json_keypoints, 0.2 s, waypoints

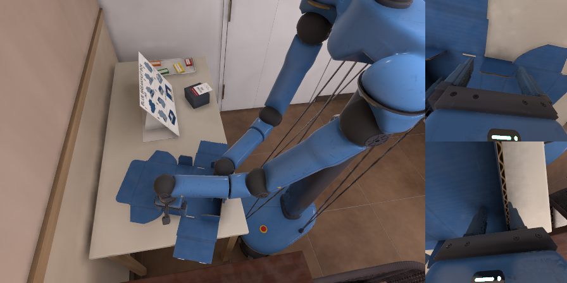R 395 153 15, 6 12 -99, -98 19 -3, 43. L 588 217 58, 0 0 -100, 98 -18 0, 94. Base. Camera 455 564 1002, -3 -59 -80, -100 2 3
{"right": {"points": [387.9, 138.8, 134.3, 425.8, 147.5, 16.4, 363.5, 159.5, 14.3]}, "left": {"points": [588.3, 217.2, 177.9, 643.9, 207.1, 57.7, 531.8, 227.7, 58.2]}, "base": [0.0, 0.0, 0.000]}

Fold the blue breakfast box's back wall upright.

{"right": {"points": [392.8, 137.3, 118.0, 427.1, 147.6, -0.9, 364.5, 159.3, -0.9]}, "left": {"points": [574.5, 222.2, 177.1, 630.5, 211.9, 57.1, 518.4, 232.4, 57.2]}, "base": [-0.2, -0.2, 0.000]}
